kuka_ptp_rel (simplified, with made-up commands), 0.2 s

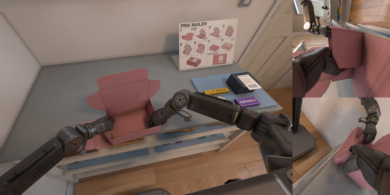R joints 40 48 -64 100 87 -59 -65, 425 -142 16, 8 -1 -100, -16 99 -2, 17, tips 13 37 103, 18 66 105, 4 66 105, -10 65 102, -23 67 92. L joints 18 46 -50 111 48 -27 -59, 474 96 40, 69 -10 -71, 3 99 -10, 0, tips 12 -35 104, 17 -44 106, 2 -44 105, -11 -44 102, -24 -38 91. Torso joints 756. Base. Head -11 50. Camera 126 -17 622, 62 -13 -77, -20 -98 0

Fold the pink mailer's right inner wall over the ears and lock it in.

R: PTP_REL {A1 1.77, A2 -2.96, A3 0.09, A4 -6.51, A5 6.14, A6 -6.12, A7 -0.83}
R: GRIP(1.0)
R: SET_thumb({thumb_x -0.6, thumb_y -0.1, thumb_z 0.9})
